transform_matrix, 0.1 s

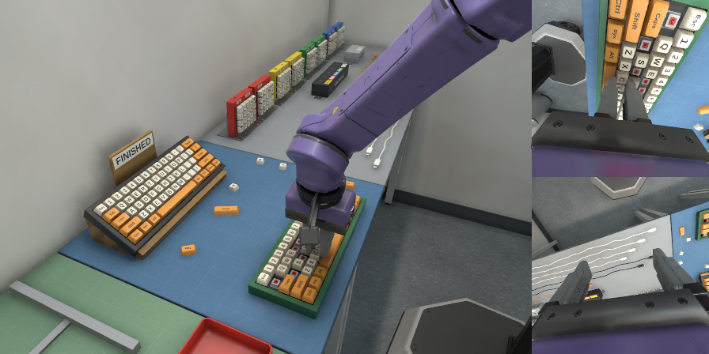R 353 -58 1146, 0 0 -100, 0 100 0, 94. L 377 434 866, 2 -17 -98, 99 12 0, 14. Camera 196 877 1320, 45 -69 -56, -84 -54 0
right matrix: -1.000 0.000 0.000 0.353 0.000 1.000 0.001 -0.058 0.000 0.001 -1.000 1.146; gripper: 0.094
left matrix: -0.118 0.993 0.024 0.377 0.978 0.120 -0.173 0.434 -0.175 0.003 -0.985 0.866; gripper: 0.014

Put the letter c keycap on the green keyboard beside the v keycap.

right matrix: -1.000 0.002 0.000 0.353 0.002 1.000 0.001 -0.058 0.000 0.001 -1.000 1.146
left matrix: -0.118 0.993 0.026 0.378 0.978 0.120 -0.173 0.434 -0.175 0.005 -0.985 0.864; gripper: 0.011
